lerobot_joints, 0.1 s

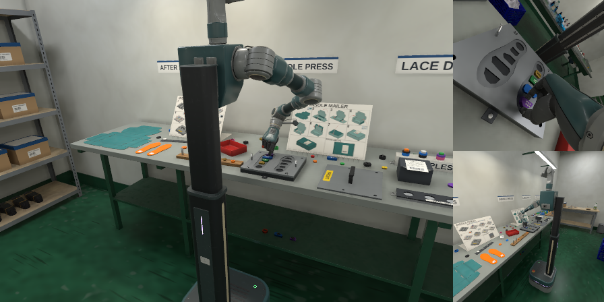R joints 64 25 -102 69 106 -84 -144, 432 -81 39, -1 14 -99, -100 -5 0, 9, tips 14 30 124, 15 63 125, 7 45 63, -10 43 56, -22 42 51. Torso joints 884. Base. Camera -922 -566 603, 81 46 -35, 48 -88 -4
{"j1.pos": 64.3, "j2.pos": 24.8, "j3.pos": -101.7, "j4.pos": 69.2, "j5.pos": 105.6, "j6.pos": -84.5, "j7.pos": -144.2, "grip.pos": 10, "thumb_x.pos": 14.3, "thumb_y.pos": 29.8, "thumb_z.pos": 124.4, "index_x.pos": 15.2, "index_y.pos": 63.3, "index_z.pos": 125.4, "middle_x.pos": 6.7, "middle_y.pos": 45.2, "middle_z.pos": 62.8, "ring_x.pos": -10.0, "ring_y.pos": 43.2, "ring_z.pos": 55.6, "little_x.pos": -21.8, "little_y.pos": 41.6, "little_z.pos": 50.5, "t1.pos": 883.9, "forward.pos": 0.0, "left.pos": 0.0, "turn_left.pos": 0.0}

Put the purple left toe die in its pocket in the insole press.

{"j1.pos": 64.2, "j2.pos": 24.8, "j3.pos": -101.7, "j4.pos": 69.2, "j5.pos": 105.5, "j6.pos": -84.4, "j7.pos": -144.2, "grip.pos": 13, "thumb_x.pos": 14.4, "thumb_y.pos": 28.4, "thumb_z.pos": 124.4, "index_x.pos": 15.2, "index_y.pos": 66.3, "index_z.pos": 125.4, "middle_x.pos": 6.7, "middle_y.pos": 45.2, "middle_z.pos": 62.8, "ring_x.pos": -10.3, "ring_y.pos": 42.6, "ring_z.pos": 55.8, "little_x.pos": -21.4, "little_y.pos": 41.6, "little_z.pos": 50.5, "t1.pos": 883.9, "forward.pos": 0.1, "left.pos": 0.1, "turn_left.pos": 0.0}
